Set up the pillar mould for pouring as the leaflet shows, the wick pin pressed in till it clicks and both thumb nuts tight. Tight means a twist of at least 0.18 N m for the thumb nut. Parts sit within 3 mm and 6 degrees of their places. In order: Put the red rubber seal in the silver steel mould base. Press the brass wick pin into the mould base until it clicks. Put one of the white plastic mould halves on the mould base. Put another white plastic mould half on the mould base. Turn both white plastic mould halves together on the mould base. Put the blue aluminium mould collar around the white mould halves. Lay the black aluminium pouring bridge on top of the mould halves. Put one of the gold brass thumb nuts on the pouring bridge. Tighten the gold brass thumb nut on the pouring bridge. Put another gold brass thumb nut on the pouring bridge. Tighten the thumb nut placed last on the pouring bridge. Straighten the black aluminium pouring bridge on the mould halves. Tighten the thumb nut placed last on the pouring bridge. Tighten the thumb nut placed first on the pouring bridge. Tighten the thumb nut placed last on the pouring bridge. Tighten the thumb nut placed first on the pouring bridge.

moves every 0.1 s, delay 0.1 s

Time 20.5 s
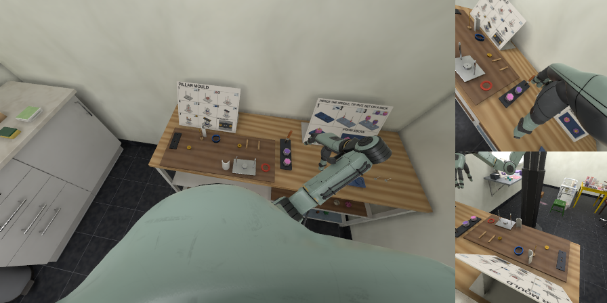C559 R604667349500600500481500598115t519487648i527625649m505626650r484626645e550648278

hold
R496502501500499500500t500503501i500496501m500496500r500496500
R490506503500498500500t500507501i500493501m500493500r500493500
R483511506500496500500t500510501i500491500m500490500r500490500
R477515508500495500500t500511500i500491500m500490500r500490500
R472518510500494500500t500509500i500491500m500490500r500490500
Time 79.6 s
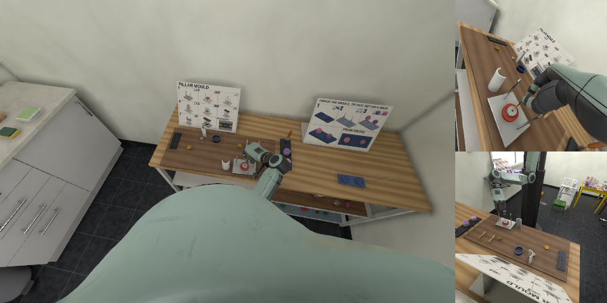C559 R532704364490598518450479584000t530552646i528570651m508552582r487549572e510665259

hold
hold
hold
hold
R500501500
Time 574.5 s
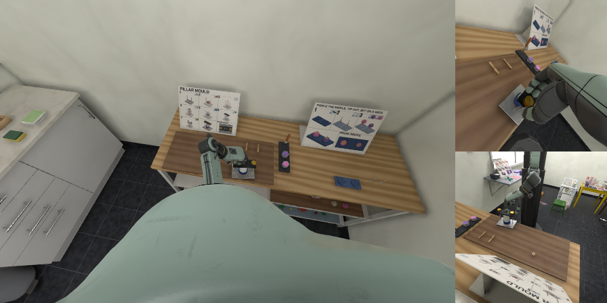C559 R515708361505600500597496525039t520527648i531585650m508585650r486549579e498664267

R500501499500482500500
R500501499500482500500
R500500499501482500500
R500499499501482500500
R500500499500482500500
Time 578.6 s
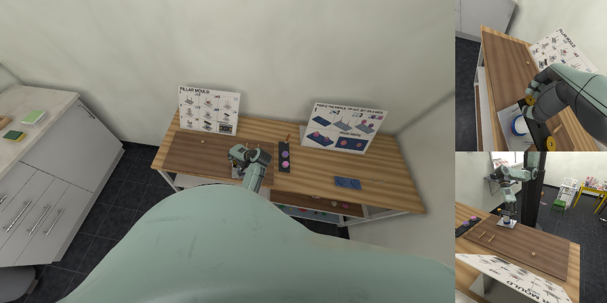C559 R515709361498600504440496580026t520533648i531578650m508578650r486549579e506665258

Rt500499500i500498500m500497499
Rt501508497i499494498m500492497r500500499
Rt501516494i498490497m499488496r500500496
Rt502521493i498488496m499487495
Rt502519494i498490497r500500497
Rt502517495i498491497m500489496r500500497
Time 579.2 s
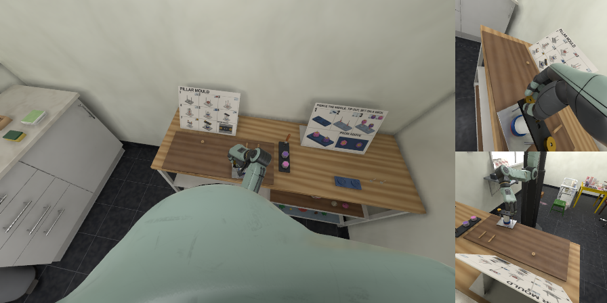C559 R515709361498600504440496580018t520538648i531574650m508576650r486549576e506665258

Rt502518494r500500497
Rt502521493i498489497m500487495r500501497
R501500500500503500500t502525491i498487496m499485494r500501497
R501500500500508500500t501518494i498490497m499489496r500501497
R500499500500513500500r500501497
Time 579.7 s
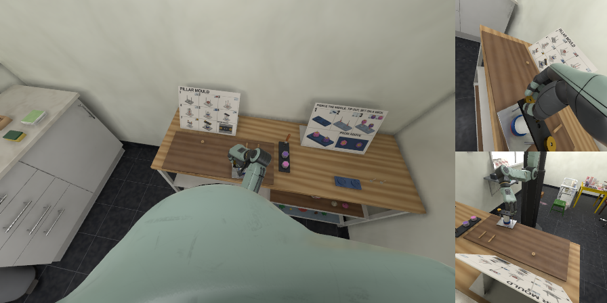C559 R515709361498600504442496581018t520538648i531574650m508576650r486550571e506665258

R500499500500517500500t503521493i498489496m500487495r500501497
R501500500500519500500t504524492i498488496m500486494r500501498
R501499500500519500500t506525491i498488496m500485494r500501499
R501499500501518500500
R501500500501516500500t509525491m499484493
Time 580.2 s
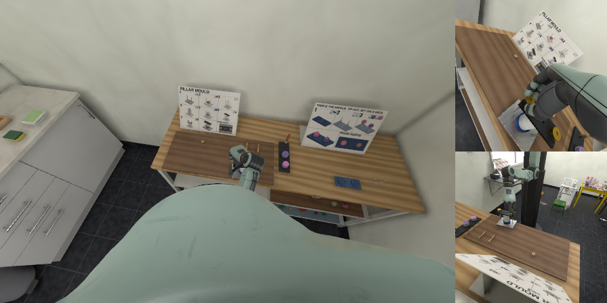C559 R515709361499600504468496595017t515538648i531572650m508577651r486551568e503666251

R501499500500511499500
R502500500500506499500
Rt511524492i498491497
hold
Rt510523492
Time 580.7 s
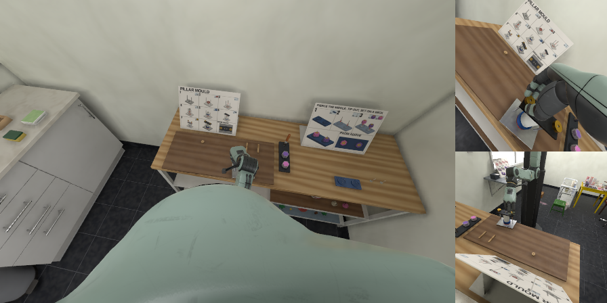C559 R515709361500600505484496599017t516539648i531571649m509578651r486552567e502666247

Rt502511497i499496499m499491497
Rt497500500i500501500m500499500
Rt496499500m500501500
R503500500i500501500
Rt498499500m500500499
Ri499501500m500501500
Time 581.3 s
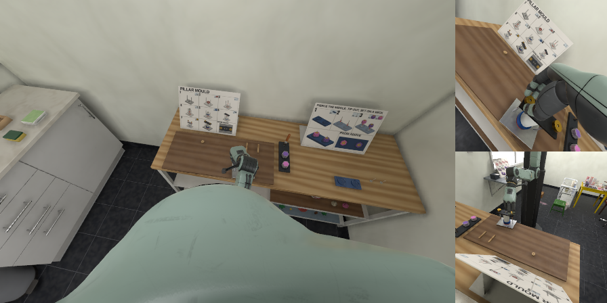C559 R515709361500600505485496599021t518537648i532573650m509580651r486552567e502666247

Rt499495499i499505499m500504499r500500501
Rt501492499i500509499m500505499r500498505
Rt501494500i499509499m500503499r500497508
Rt502497501i499506501m499500500r500497508
Ri499501501m500499500r500499506
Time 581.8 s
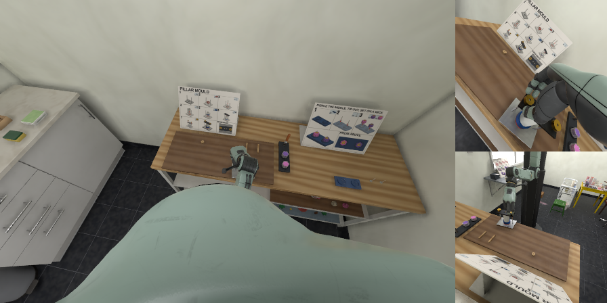C559 R515709361500600505485496599034t518530648i531582649m509584650r486549572e501666247

Rm500499500r500500504
Ri500498500m500499500
hold
Rr500500501
R500500500500502500500
R500500501500505500500
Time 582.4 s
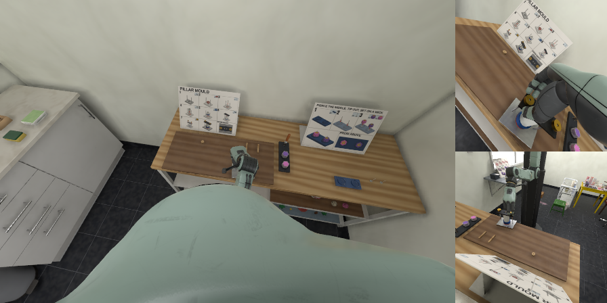C559 R515709361500600504485496599034t519529649i531583650m508583650r486548579e501666247

R500499501500505500500
hold
R499500500
hold
R500500500
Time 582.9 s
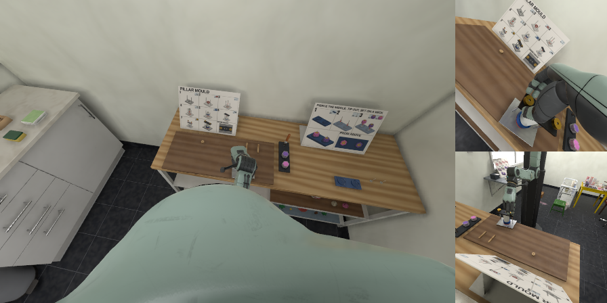C559 R515709361501600504491496599034t519529649i531583650m508583650r486548580e501666246

Rt500503500i500497500m500496500
R500500500t500507500i500494500m500493500
R500501500t500509500i500491500m500490500
Rt500510500i500490500m500494500
Rt500499500i500495500m500500499
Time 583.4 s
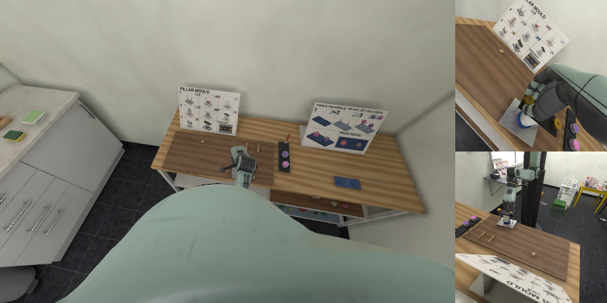C559 R515709361501600505491496599021t519536649i531576650m508576651r486548580e501666246

Rt501508497i499497498m500495497r500500499
Rt502519493i498493496m499489495r500500496
Rt503527490i498488495m499485494
Rt502519494i499491497m500489496r500500496
Rt501514496m500492497r500500497
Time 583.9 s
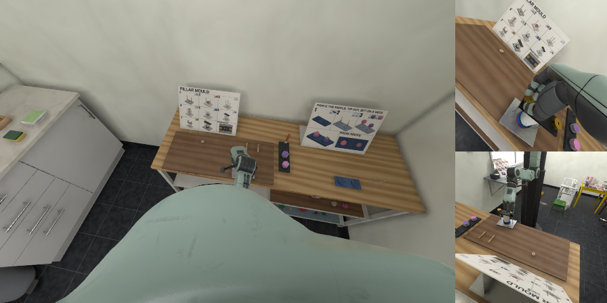C559 R515709361501600504491496599015t520540647i531574649m508573649r486549576e501666246

Ri499493498r500500497
Rr500501497
hold
Rr500501497
hold
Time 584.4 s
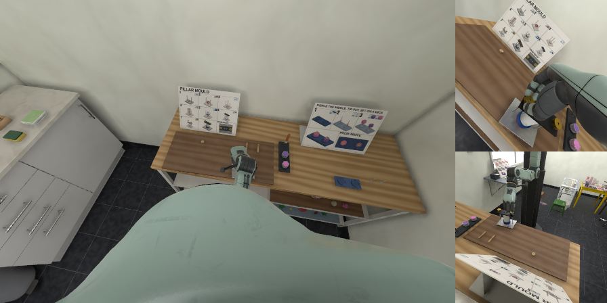C559 R515709361501600504491496599015t520539648i531573649m508573649r486549572e501666246

Rr500501497
hold
hold
R500499500500504500500r500501499
R499499500500507500500
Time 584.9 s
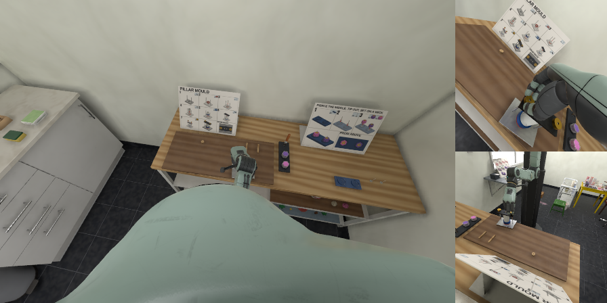C559 R515709361501600504491496600015t520539648i531573649m508573649r486551568e501666246

R499499500500509500500
R500499500501511500500
R500500499501510500500t502515495
R500500499500508500500t503517495
Rt504519494i498492498m500489496
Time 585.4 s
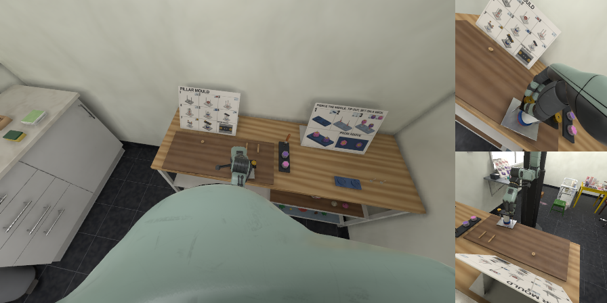C559 R515709361501600505509495599015t517539647i531572649m508574650r486551568e501666244

R501499500500502500500t505522493i498491497m499487495
Rt506523492i498490497m499486494
hold
hold
R501500500500504500500
R500500500500508500500
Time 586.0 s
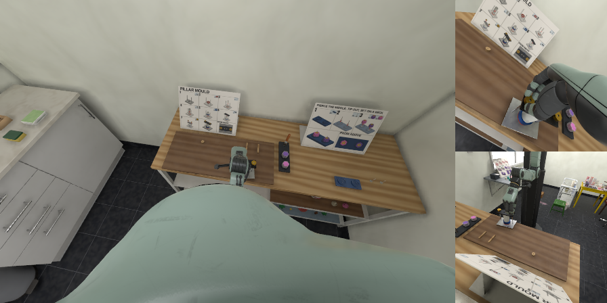C559 R515709361501600505512495599014t517540647i531572649m508574650r486551568e501666243

R500500500500509500500
R501500500500509500500t508523492
R501500500500506500500
hold
Rt510523492
